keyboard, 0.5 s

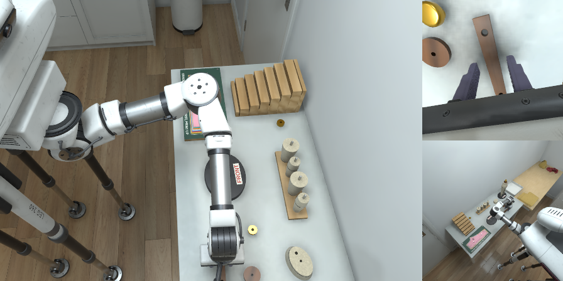R 34 980 197, 1 100 -1, -100 1 -6, 44. Base. Camera 1010, 1 85 52, 100 -1 0

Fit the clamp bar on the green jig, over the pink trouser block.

> f12 w1 x40
